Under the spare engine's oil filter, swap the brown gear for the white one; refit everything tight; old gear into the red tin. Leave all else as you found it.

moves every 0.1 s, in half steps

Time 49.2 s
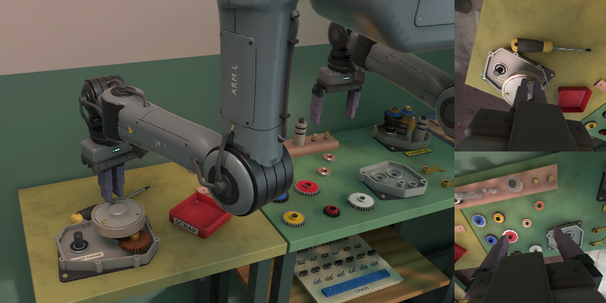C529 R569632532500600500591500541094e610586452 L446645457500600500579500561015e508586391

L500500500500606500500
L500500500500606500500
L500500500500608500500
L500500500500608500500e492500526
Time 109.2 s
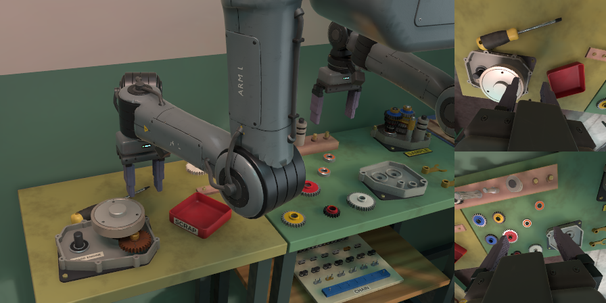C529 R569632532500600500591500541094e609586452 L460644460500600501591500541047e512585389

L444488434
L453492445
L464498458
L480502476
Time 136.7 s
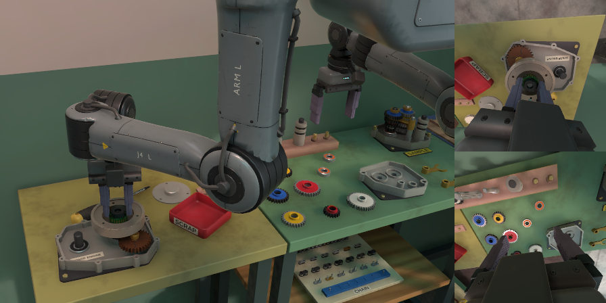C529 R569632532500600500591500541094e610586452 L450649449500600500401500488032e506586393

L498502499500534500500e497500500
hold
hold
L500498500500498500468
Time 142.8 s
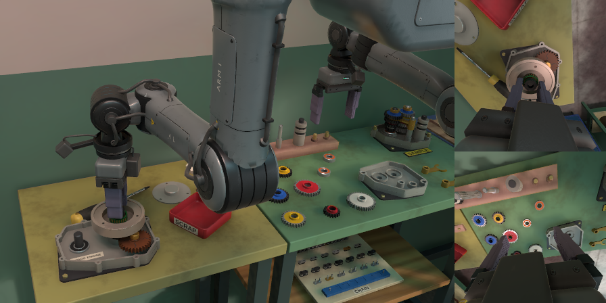C529 R569632532500600500591500541094e610585452 L450647449500600500497500400032e503586391

L501504498500546500500
L501508498500592500500
L503506500500608500500
L499500502500608500500
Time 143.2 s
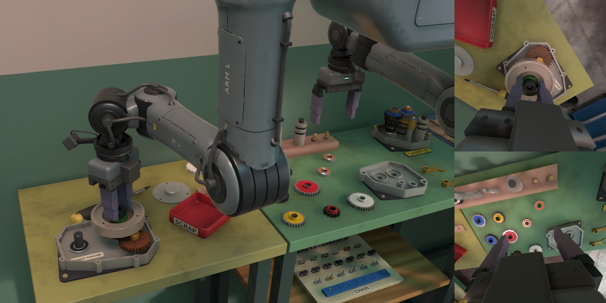C529 R569632532500600500591500541094e610585452 L450649448500600500445500416032e507585389

L499498502500606500500
L498500499502604501500
L500500500502606501500
L503500500500606500500
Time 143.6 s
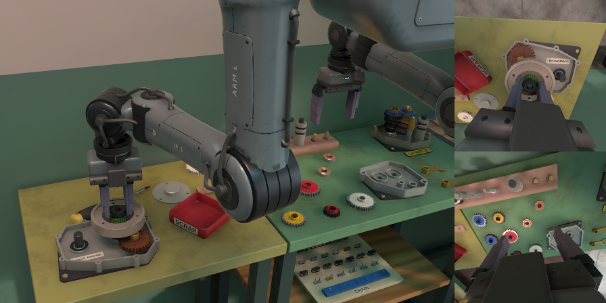C529 R569632532500600500591500541094e610585452 L450649449500600500402500482032e510585386

L500500500500606500500
L500500500501606498500
L500500500501604498500
L500500500500606500500
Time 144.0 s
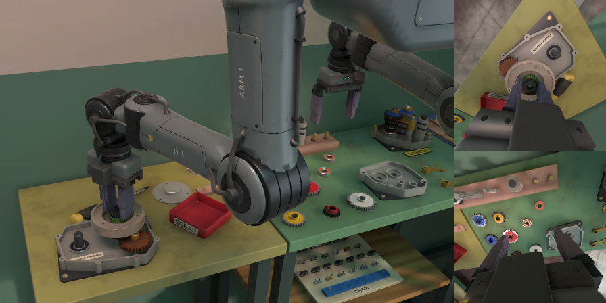C529 R569632532500600500591500541094e610585452 L450649449500600500419500559032e513585385

L500500500502606501500
L500500500500606500500
L500500500500606500500
L497498500500606500500
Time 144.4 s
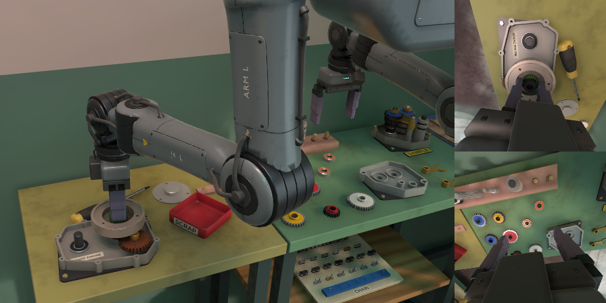C529 R569632532500600500591500541094e610585452 L450649448500600500487500599032e514584384

L500498500500604500500
L500500500500606500500
L502500501500606500500
L500500500500606500500
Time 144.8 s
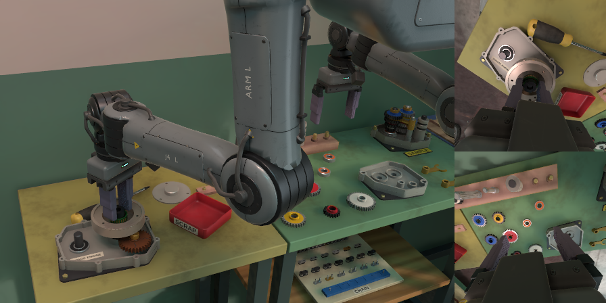C529 R569632532500600500591500541094e610585452 L450648449500600500563500578032e513585385

L500500500500606500500e491504520
L500500500500606500500
L499500502498606499500
L500500500498606499500
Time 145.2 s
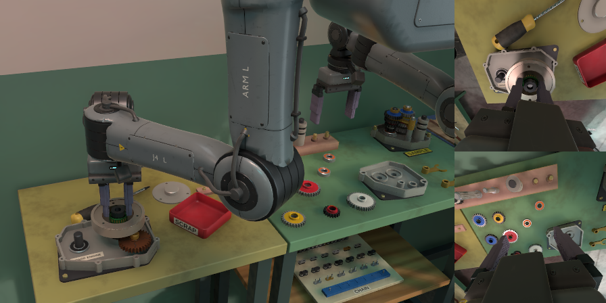C529 R569632532500600500591500541094e610586452 L450649448500600500600500508032e511585389

L500500500500606500500
L500500500500602500500
L500502500500584500500
L500504500500560500468
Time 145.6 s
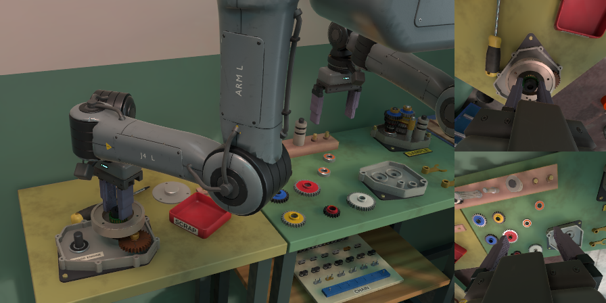C529 R569632532500600500591500541094e610586452 L450649449499600500579501438032e507586392

L500502500498532499500e499500502
hold
L502500501501500498500
L500500500
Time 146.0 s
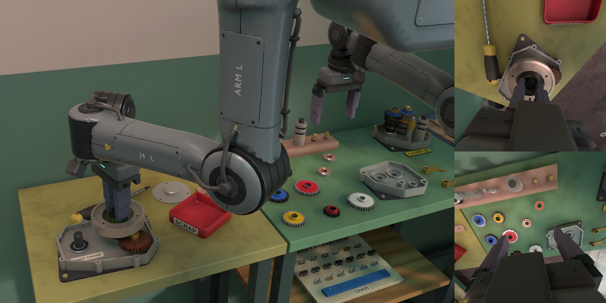C529 R569632532500600500591500541094e610586452 L450649448500600500569500427023e507586392

hold
L500500500500492500500
L500500500500454500500
L500498500500414500500
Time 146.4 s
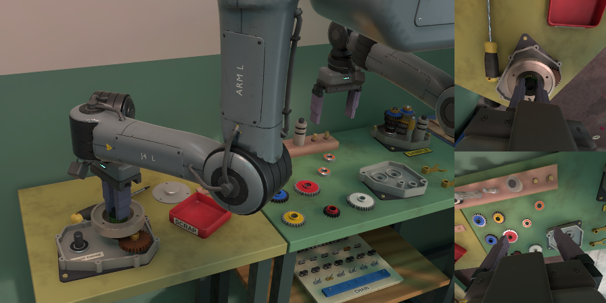C529 R569632532500600500591500541094e610586452 L450649448500600500579500438023e508586392

L500498500500398500500
L500496500500394500500
L500496500500392500500
L500496500500394500500
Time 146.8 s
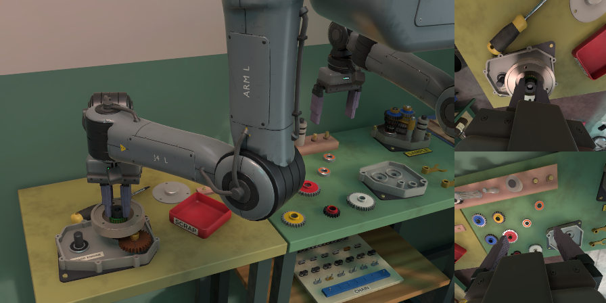C529 R569632532500600500591500541094e610586452 L450649448500600500599500513023e512585388

L499494502500394500500
L499494502500394500500
L499494502500392500500
L500494500500400500500
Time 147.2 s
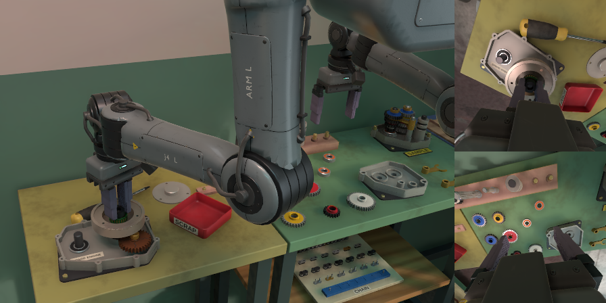C529 R569632532500600500591500541094e610586452 L450649448500600500559500581023e514585386

L500494500500440500500
L500494500500480500500
hold
hold
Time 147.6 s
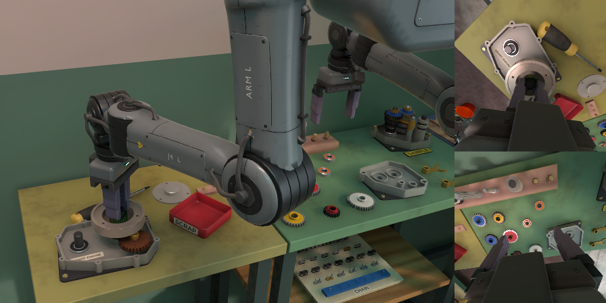C529 R569632532500600500591500541094e610586452 L450649448500600500534500594023e514584385

L500494500500456500500
L499494502500412500500
L500494500500398500500
L500494500500396500500
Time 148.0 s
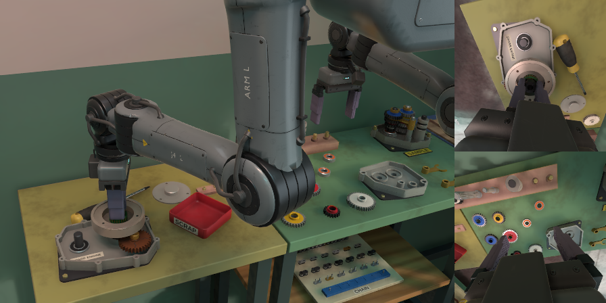C529 R569632532500600500591500541094e610586452 L450649448500600500482500598023e514584384

L500494500500396500500
L500494500500396500500
L500494500500396500500
L500494500500396500500
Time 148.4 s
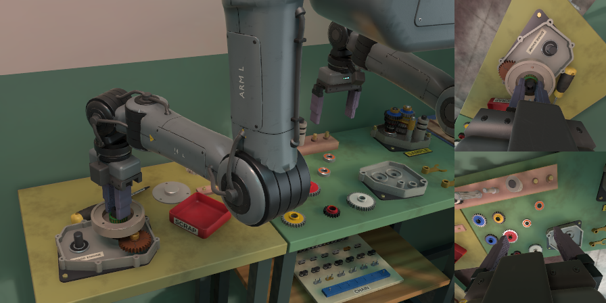C529 R569632532500600500591500541094e610586452 L450649448500600500417500556023e512585384

L500494500500396500500
L500494500500396500500
L500494500501396498500e491502506
L500494500500396500500
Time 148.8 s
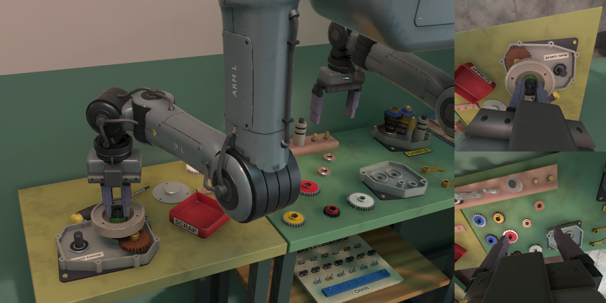C529 R569632532500600500591500541094e610586452 L450649448500600500402500480023e510585386

L500494500500396500500
L500494500500404500500
L500494500500440500500
hold
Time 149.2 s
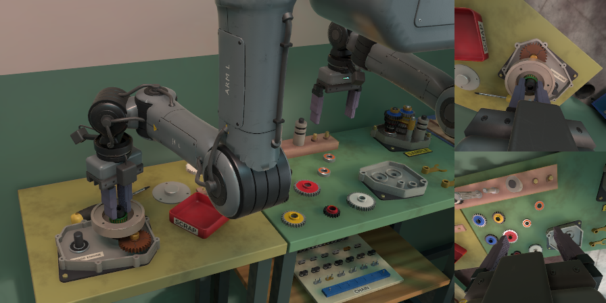C529 R569632532500600500591500541094e609586452 L450649448500600500434500425023e507586389

hold
L500494500500464500500
L500494500500426500500
L500494500500412500500
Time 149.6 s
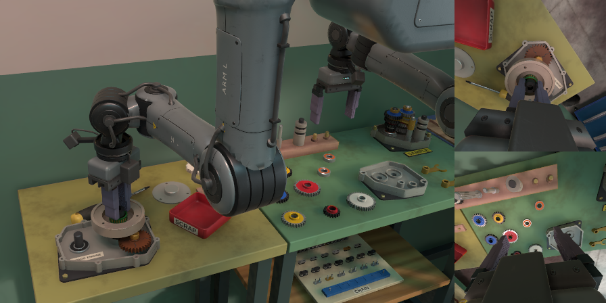C529 R569632532500600500591500541094e609586452 L450649448500600500459500409023e505586390

L500494500500418500510e489500505
L500494500500450500509
L500496500500482500500
hold
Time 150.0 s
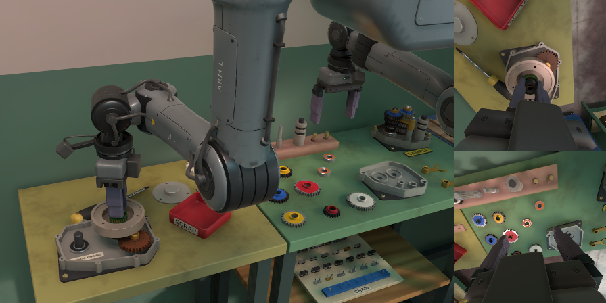C529 R569632532500600500591500541094e610585452 L450648449500600500498500400029e504586391

hold
hold
hold
hold
L500504500500546500500
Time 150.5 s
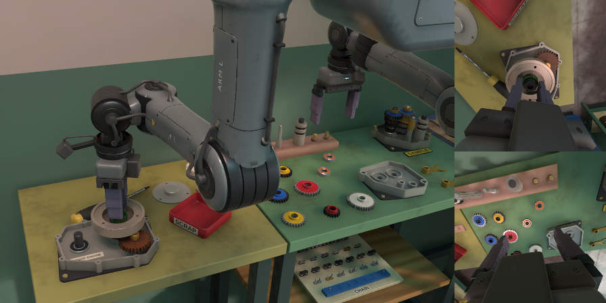C529 R569632532500600500591500541094e610585452 L450648449500600500498500400032e504586391

L500506500500594500500
L501504498500610500500
L498500499500610500500
L500498500500610500500
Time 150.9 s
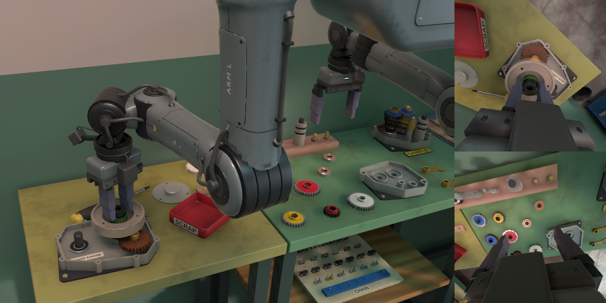C529 R569632532500600500591500541094e610585452 L450649448500600500429500430032e508585388

L500498500502608501500
L500500500503608500500
L500500500500608500500
L499498502500610500500
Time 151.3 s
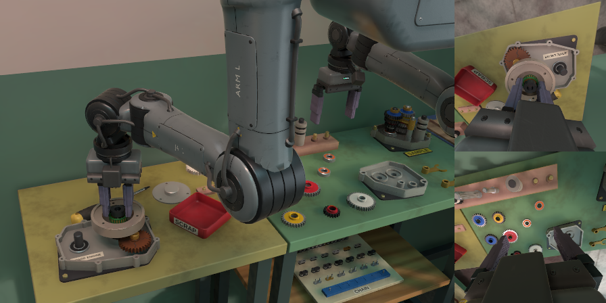C529 R569632532500600500591500541094e610585452 L450649449500600500400500506032e511585385

L500500500500610500500
L503502500500610500500
L500500500500608500500
L499498502501608498500
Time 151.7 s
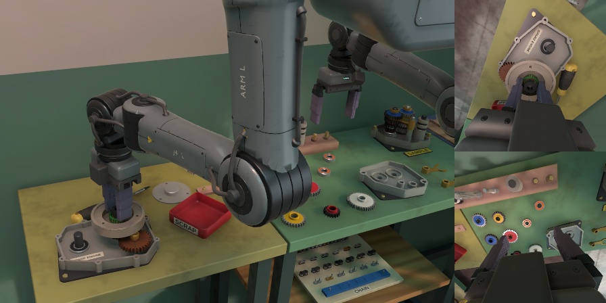C529 R569632532500600500591500541094e610585452 L450649448500600500437500578032e513584384

L500500500501606498500
L500502500500586500500
L500502500500562500468
L500502500500532500500
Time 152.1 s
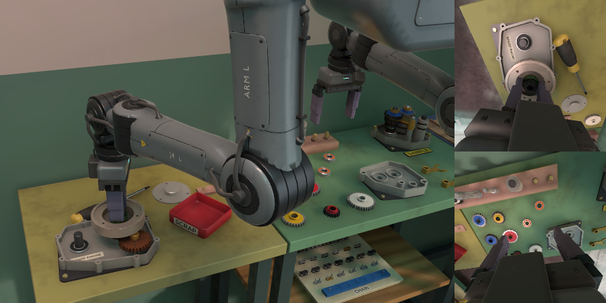C529 R569632532500600500591500541094e610585452 L450649448500600500498500600032e514584385

hold
L500500500500500500500
hold
hold
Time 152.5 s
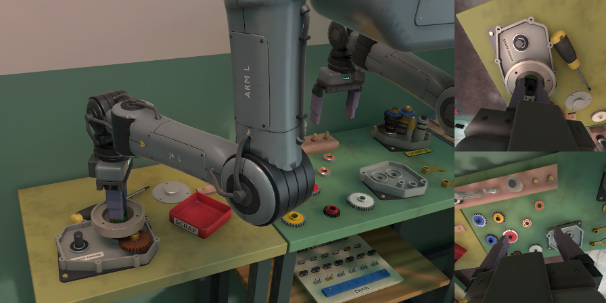C529 R569632532500600500591500541094e610585452 L450649448500600500503500600023e514584385

L500500500500492500500
L500498500500454500500
L500498500500412500500
L500498500500394500500
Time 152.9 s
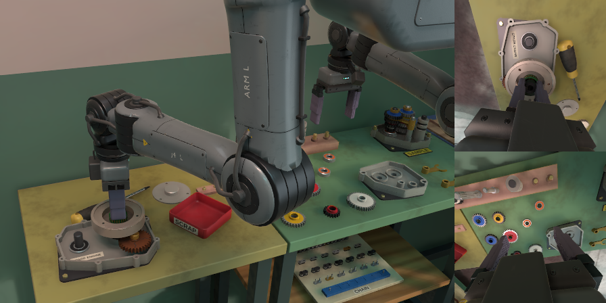C529 R569632532500600500591500541094e610585452 L450649448500600500468500595023e514584385

L500498500500390500500
L500498500500392500500
L500498500500392500500
L500498500500390500500e491502499
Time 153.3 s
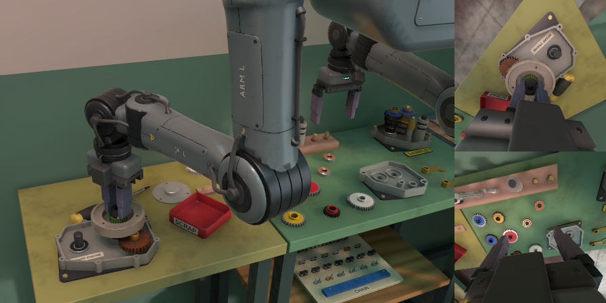C529 R569632532500600500591500541094e610585452 L450648449500600501408500540023e512585385

L500498500500390500500
L498500499498390499500
L500500500498398499500
L499500502499438502500
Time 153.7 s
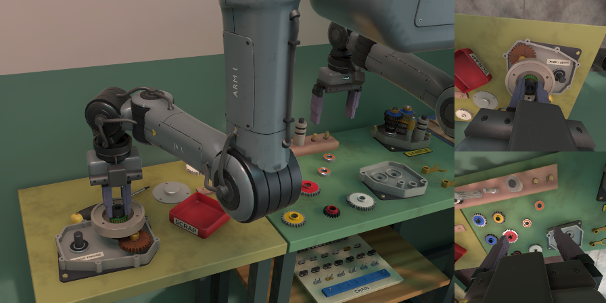C529 R569632532500600500591500541094e610586452 L450648449500600500408501460023e510585387

L500500500499480502500
hold
hold
L500490500
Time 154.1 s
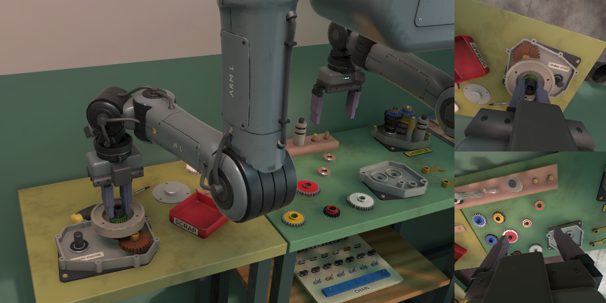C529 R569632532500600500591500541094e609586452 L450648449500600500412500452023e509585387

L505482503500504500500
L523476519500520500500
L551474536501540498500e488496475
L570480549501556498500e491496479
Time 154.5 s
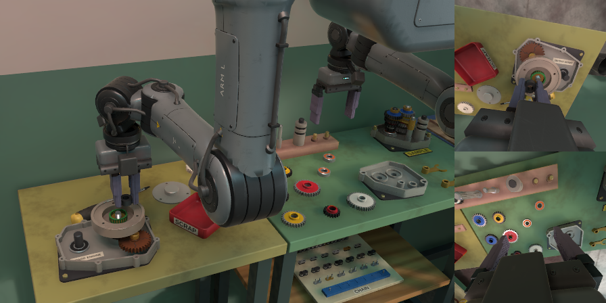C529 R569632532500600500591500541094e609586452 L456643453500600500406500466023e505585382

L581488555500566500500
L585494560500570500500
L586498562501570498500
L586504562501568498500
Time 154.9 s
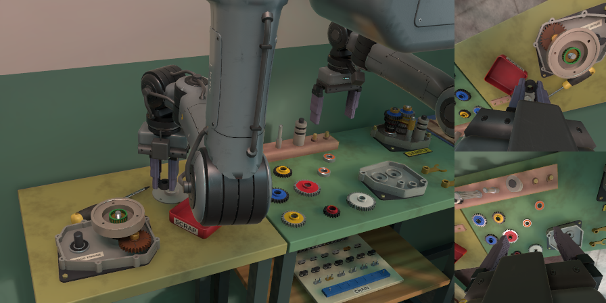C529 R569632532500600500591500541094e610586452 L474642465500600500402500517023e501585382

L586508562501568498500
L584510561501570498500
L585514560501568498500
L584524559501566498500
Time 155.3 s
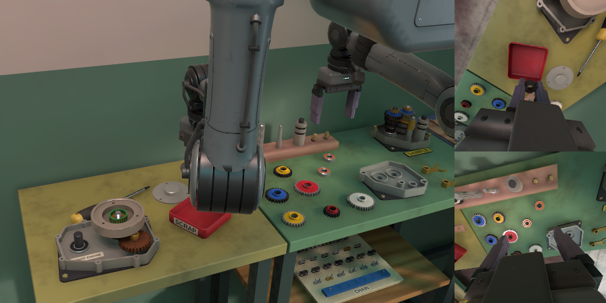C529 R569632532500600500591500541094e610586452 L493645478500600500424500565023e501586390

L580534556500564500500
L566550546500554500500
L549566534501540498500
L526574518501522498500
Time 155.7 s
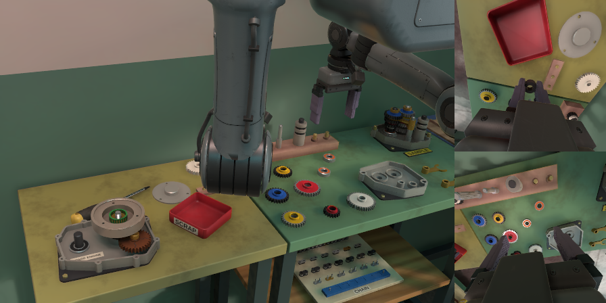C529 R569632532500600500591500541094e610586452 L507655489500600499456500590023e505586400

L508568506
L498546499
L498524499
L497514500
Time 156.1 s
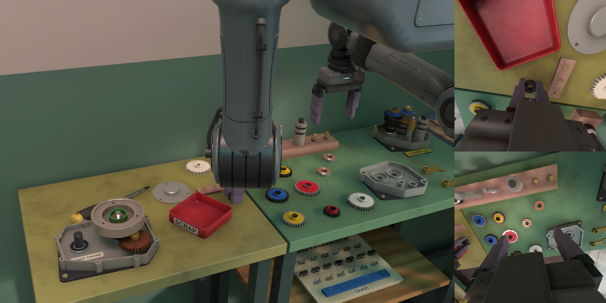C529 R569632532500600500591500541094e610586452 L509666490500600500459500591023e508586403

L500510500500500500513
L500506500
hold
hold
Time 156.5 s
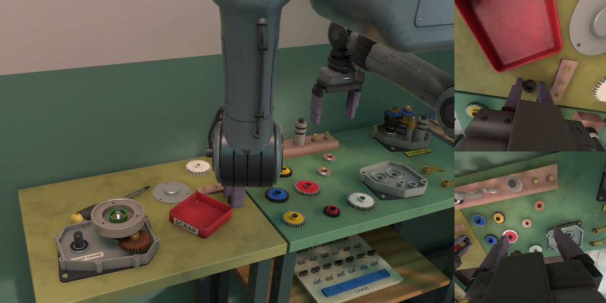C529 R569632532500600500591500541094e610586452 L508668490500600500459500591036e508585404

hold
hold
L500486500
L500468500500500500522
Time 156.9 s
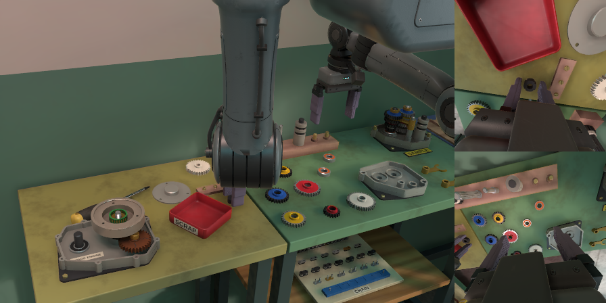C529 R569632532500600500591500541094e609586452 L509665490500600500459500591036e508586403

L497448498
L489434492500506500500
L466434476500526500500
L441446459500546500500
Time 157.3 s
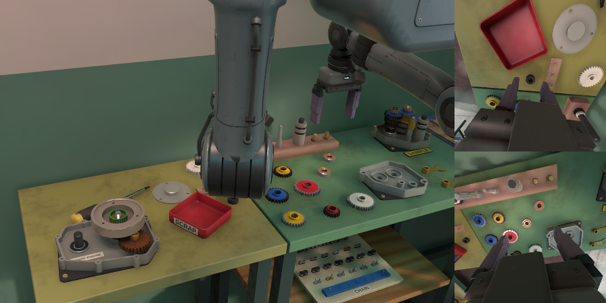C529 R569632532500600500591500541094e609586452 L503652486500600501471499596053e504586398

L426462446500556500500
L420472444500562500500
L420480444499564502500
L420484444499564502500
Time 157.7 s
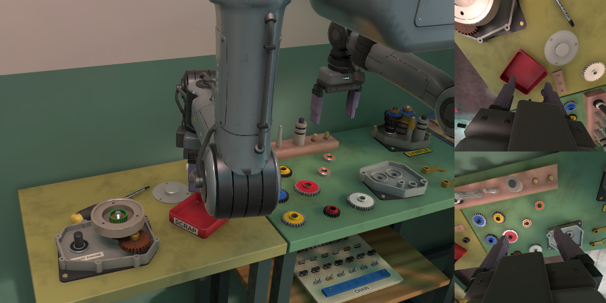C529 R569632532500600500591500541094e609586452 L486646474500600501518499598058e505585386

L418486443499564502500
L418488443500564500500
L416492441500564500500
L418494443499564502500e531498519
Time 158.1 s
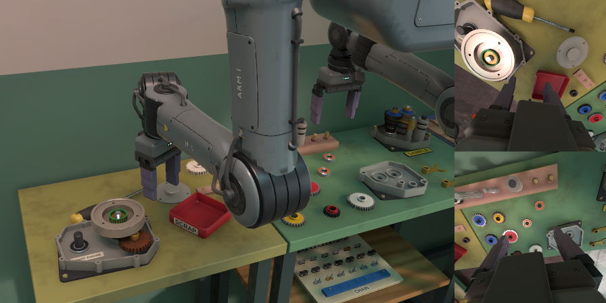C529 R569632532500600500591500541094e609586452 L468644461500600501562499578058e513584383

L418496443499562502500e521500529
L423498446499560502500e513502531
L436504455497550500500e502502526
L451506466498538499500
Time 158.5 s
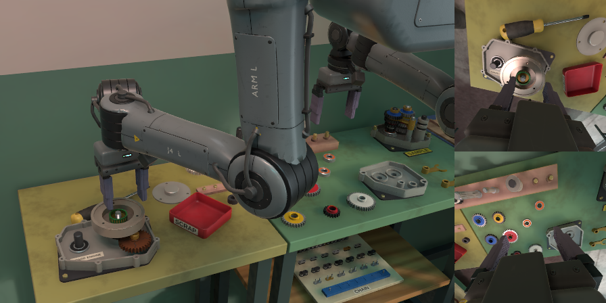C529 R569632532500600500591500541094e610586452 L453644450500600500588500547058e516585389

L471504482500522500500
hold
L498502499
hold
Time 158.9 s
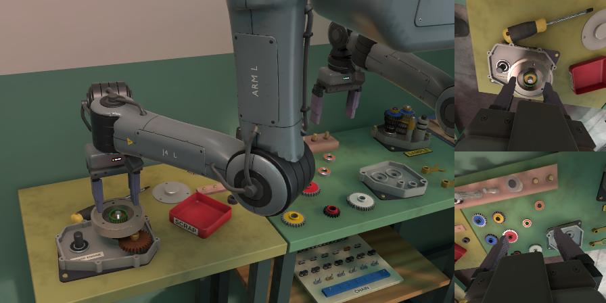C529 R569632532500600500591500541094e610586452 L450644449500600500591500541058e515585391

hold
hold
hold
L502512501
L503522500
